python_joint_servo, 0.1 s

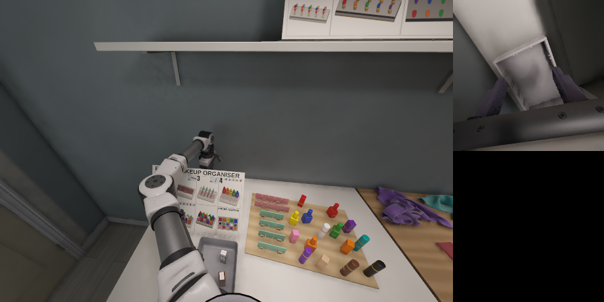R joints -45 88 93 59 90 86 88, 876 172 124, 0 0 -100, -98 22 0, 72. Torso joints 682. Base. Camera 258 9 712, 82 8 -57, 10 -99 0
arm.servo_j([-0.782, 1.540, 1.626, 1.035, 1.566, 1.509, 1.538])
arm.gripper.move(0.072)
torso.move(0.682)
base.move(0.000, 0.000, 0.000)

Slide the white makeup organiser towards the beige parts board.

arm.servo_j([-0.753, 1.506, 1.643, 0.995, 1.582, 1.476, 1.407])
